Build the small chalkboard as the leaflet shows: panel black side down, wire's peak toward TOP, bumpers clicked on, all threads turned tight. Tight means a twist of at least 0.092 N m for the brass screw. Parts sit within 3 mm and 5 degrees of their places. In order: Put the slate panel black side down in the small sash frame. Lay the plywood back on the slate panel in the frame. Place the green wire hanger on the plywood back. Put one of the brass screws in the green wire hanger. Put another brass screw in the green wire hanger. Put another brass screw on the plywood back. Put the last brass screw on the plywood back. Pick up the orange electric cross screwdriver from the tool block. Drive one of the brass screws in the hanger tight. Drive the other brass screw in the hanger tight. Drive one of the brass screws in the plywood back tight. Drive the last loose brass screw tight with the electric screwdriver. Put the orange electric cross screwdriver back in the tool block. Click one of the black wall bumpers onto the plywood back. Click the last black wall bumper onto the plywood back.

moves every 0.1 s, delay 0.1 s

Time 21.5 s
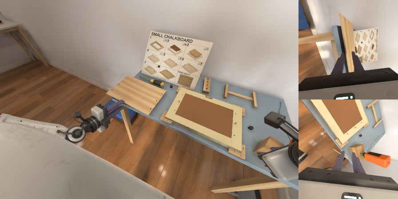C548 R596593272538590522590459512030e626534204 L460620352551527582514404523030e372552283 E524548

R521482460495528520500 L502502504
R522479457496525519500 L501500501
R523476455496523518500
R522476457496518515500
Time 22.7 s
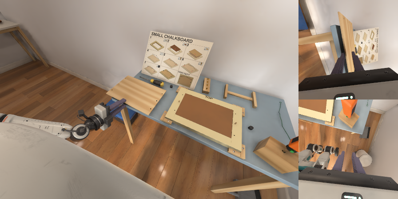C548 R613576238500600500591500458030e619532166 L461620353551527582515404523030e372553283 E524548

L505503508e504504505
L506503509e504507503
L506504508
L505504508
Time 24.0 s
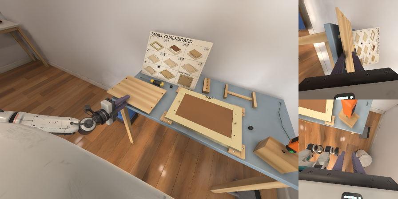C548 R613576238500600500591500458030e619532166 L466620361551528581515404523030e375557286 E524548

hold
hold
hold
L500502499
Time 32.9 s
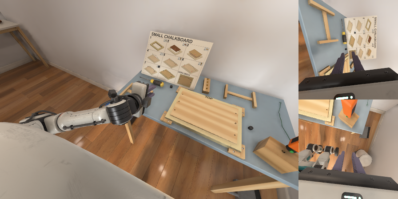C548 R613576238500600500591500458030e619532166 L497591353539547579520412542029e398580296 E524548

L454481517495499503500
L456481515497499502500
L464483511
L474488507
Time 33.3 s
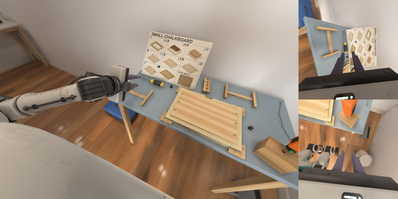C548 R613576238500600500591500458030e619532166 L478583359536552577521414547029e381560294 E524548

L485493504
hold
L499499501500500501500
L500500500
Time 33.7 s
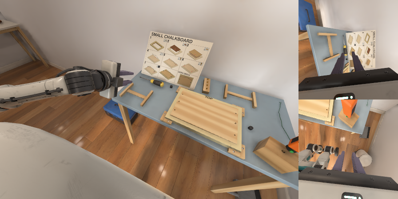C548 R613576238500600500591500458030e619532166 L475581360536552577522415547029e377554292 E524548

hold
R500498500 L500498500e499493501
R500491500e500492500 L500492500e499487500
R500483500e500484500 L500483500e499482500
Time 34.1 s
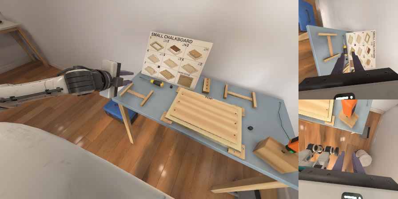C548 R613576238500600500591500458030e619532166 L474581360536552577522415547029e377553292 E524548

R500477500e500479501 L500478500e500479500
R500477500e500478501 L500477500e500478500
R500479500e500477500 L500479500e500478499
R500486500e500482499 L500486500e499483499
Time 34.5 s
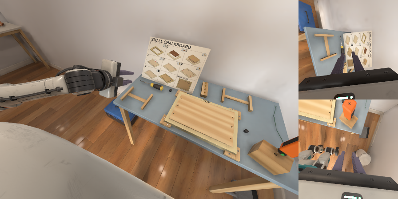C548 R613576238500600500591500458030e619532166 L474581360536552577522415547029e377553292 E524548

L500494500e500493500
hold
hold
hold
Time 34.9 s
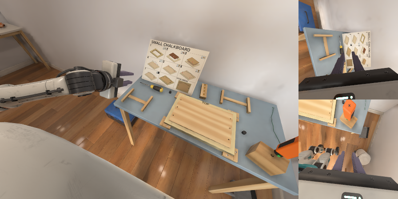C548 R613577238500600500591500458030e619532166 L474581360536552577522415547029e377553292 E524548

R500499500
B501500500
B509500500
B522500499
B536500499
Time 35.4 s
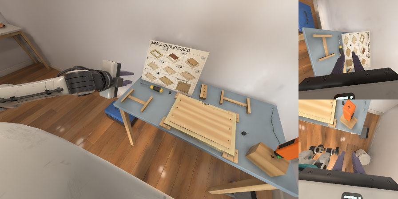C548 R613576238500600500591500458030e619532167 L475581360536552578522414547029e378553293 E524548

B548500499
B556500499
B560500499
B560500499
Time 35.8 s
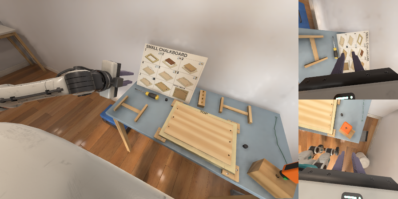C548 R613577238500600500591500458030e619532166 L474581360536552577522415547029e377553292 E524548

B556500499
B548500499
B536500499
B523500499
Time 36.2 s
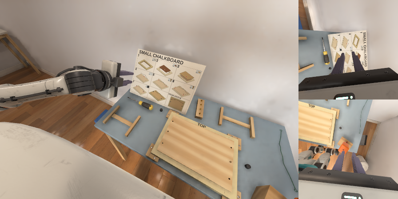C548 R613577238500600500591500458030e619532166 L474581360536552577522415547029e377553291 E524548

hold
hold
hold
hold
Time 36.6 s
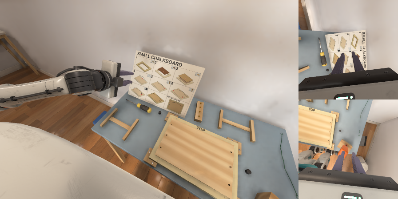C548 R613577238500600500591500458030e619532167 L475581360536552577522415547029e377553293 E524548

hold
hold
hold
E498501
E481507
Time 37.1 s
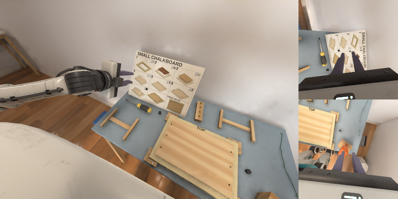C548 R613577238500600500591500458030e619532166 L474581360536552577522415547029e377553292 E524548

E453517
E426527
E414531
E425527
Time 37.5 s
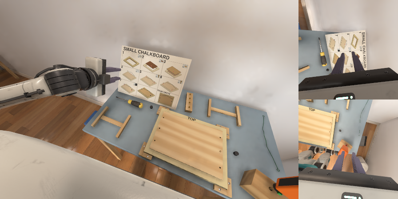C552 R609575263500600500597500477030e629530194 L448580354519552583512415551029e367551268 E512553

hold
hold
hold
hold
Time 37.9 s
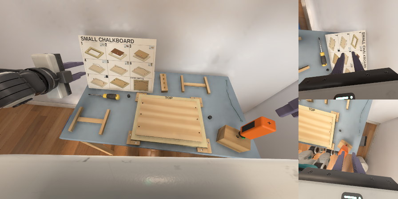C557 R600574287500600500600500498030e634529224 L424578343502552585501415552029e362550242 E500557

hold
hold
hold
R503507509
R505515520500501500488
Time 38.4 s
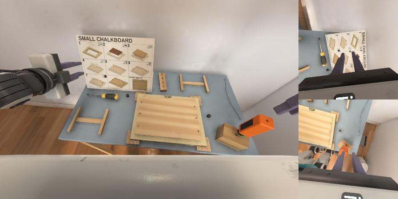C557 R600575289500600500600500498030e634529225 L423578343501552585501415552029e362550241 E500557

R508524530499502500500
R510530538500502500500
R511534541500503500500
R512535542500504500500
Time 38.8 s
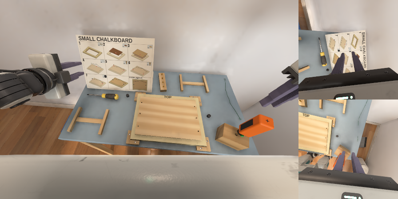C557 R604587304500600498600500495018e633529236 L423578343501552585501415552029e362550241 E500557

R512535543500506500500
R512535543501507500500
R511535544501508500500
R512536543501508499500e487507536
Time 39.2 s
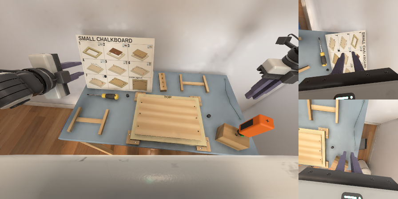C557 R609602322499600497599501485018e630532251 L423578343501552585501415552029e362550241 E500557

R512536543502508499500
R512536543503507499500
R511538542502506499500
R510537540502505499500
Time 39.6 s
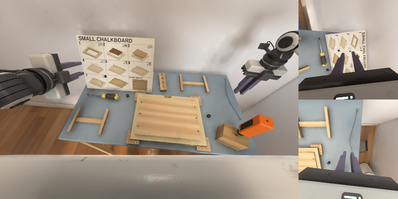C557 R615618340499600498597500474018e621538268 L423578343501552585501415552029e362550241 E500557

R508534532502504499500
R506530522
R503525512
R501519504
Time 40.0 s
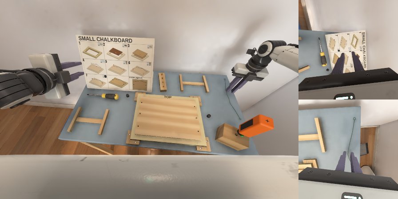C557 R617632350500600499596500471018e612545278 L423578343501552585501415552029e362550241 E500557

R501511501
hold
R500501501
hold
hold
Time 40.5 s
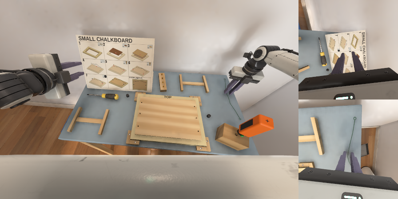C557 R617635350500600500596500471018e611546278 L423578343501552585501415552029e362550241 E500557

hold
R499503500
R499507500
R499508500
R500506500500500500482
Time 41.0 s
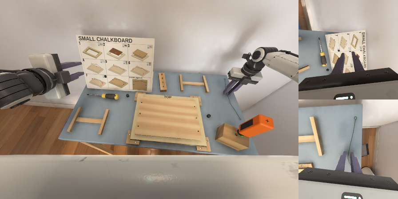C557 R617637350500600500596500471018e611547279 L423578343501552585501415552029e362550241 E500557

R500503500
hold
hold
R500498500
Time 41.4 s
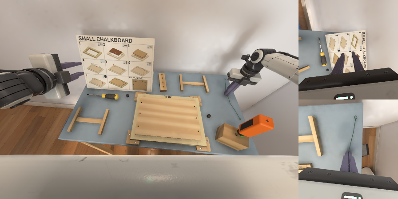C557 R617638350500600500596500471001e610548279 L423578343501552585501415552029e362550241 E500557

R499492500
R495485499500502500500e506489497
R484482498500505500500
R472484496499508500500
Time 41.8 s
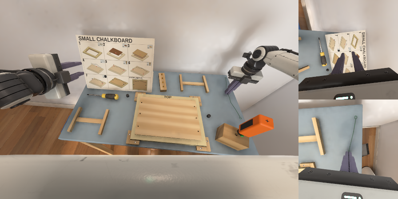C557 R614633350500600500595500468001e612544277 L423578343501552585501415552029e362550241 E500557

R459486494498512500500
R449487493498517501500
R443488491498523500500
R442490490497528500500e492495510
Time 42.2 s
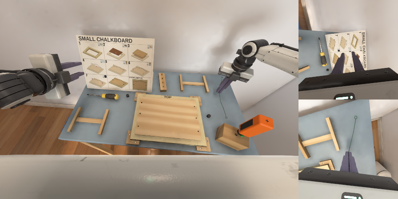C557 R593627347500600498584499445001e613543278 L423578343501552585501415552029e362550241 E500557

R445492491497531500500e489496512
R450494492498533499500e488499512
R452495492499534499500e488500511
R454495492500534499500
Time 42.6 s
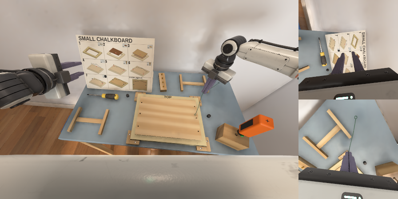C557 R570624343500600496549496413001e608541283 L423578343501552585501415552029e362550241 E500557

R453495493501534499500
R451497492501533499500
R447497491501532499500
R445498491502530500500e475502517
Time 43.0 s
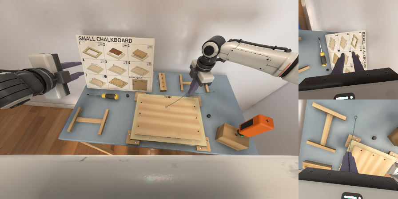C557 R549622340500600497502497400001e600543288 L423578343501552585501415552029e362550241 E500557

R448500491502524500500
R455503492501517500500
R468508494500511500500
R481511497500507500500
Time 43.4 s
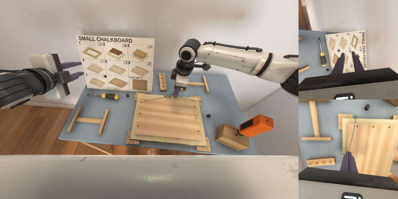C557 R530624337501600499475500403001e590545294 L423578343501552585501415552029e362550241 E500557

R491513499
R497513499500501501500
R500509500
R501504500
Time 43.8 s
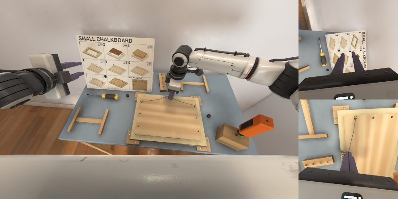C557 R527629336500600499472499404001e588548295 L423578343501552585501415552029e362550241 E500557

hold
R500501500
hold
hold
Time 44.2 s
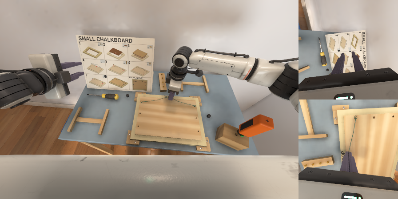C557 R527629336500600499472499404001e588548294 L423578343501552585501415552029e362550241 E500557

hold
R500503501500500499500
R500505501
R500506501499500499500
R500504501
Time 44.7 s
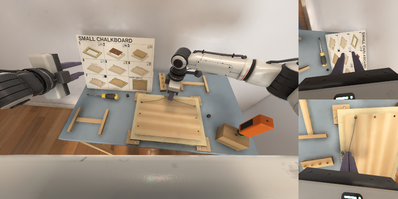C557 R527631337501600499472499404001e587549295 L423578343501552585501415552029e362550241 E500557

R500502500
hold
hold
R500501500500501500513
hold
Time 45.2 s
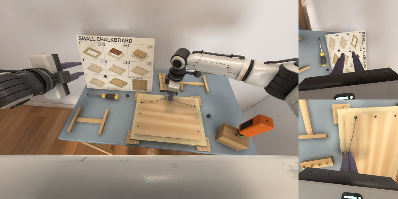C557 R527631337501600499471499404001e586549295 L423578343501552585501415552029e362550241 E500557

hold
hold
R500496500
R500488500
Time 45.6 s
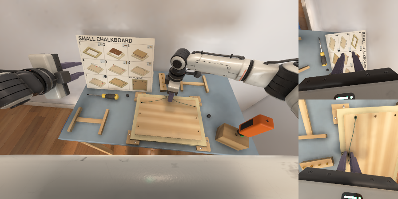C557 R527631337501600499471499404014e586549295 L423578343501552585501415552029e362550241 E500557

R498485506500500500507
R495487514
R491491524500501499500
R488493536501503498500e466493513
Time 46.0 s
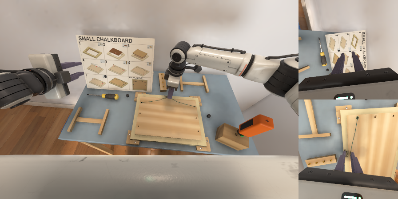C557 R525625343502600499470499405021e582546297 L423578343501552585501415552029e362550241 E500557

R486496541501504499500e461494512
R487499540501504501500
R490503532501503502500
R494507522501501502500
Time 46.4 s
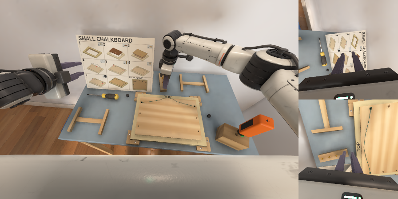C557 R520625359501600499465499406021e565545301 L423578343501552585501415552029e362550241 E500557

R497511512
R498513505
R499512501
R500507500
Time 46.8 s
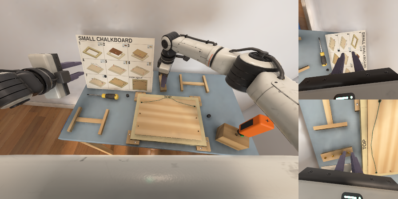C557 R519630362500600499465499406021e560548301 L423578343501552585501415552029e362550241 E500557

hold
R501501500
hold
hold
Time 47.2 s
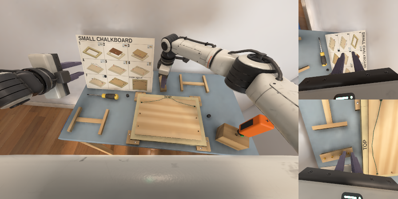C557 R519630362500600499465500406021e561548301 L423578343501552585501415552029e362550241 E500557

hold
R500503500501500500500
R500506500
R501507499
R500505499
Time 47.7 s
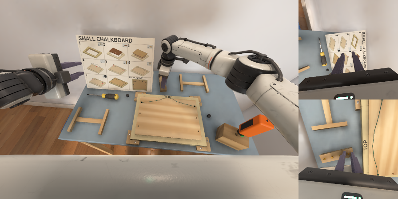C557 R520632362500600500465500406021e561549301 L423578343501552585501415552029e362550241 E500557

R500503500
hold
hold
R500500500500501500479
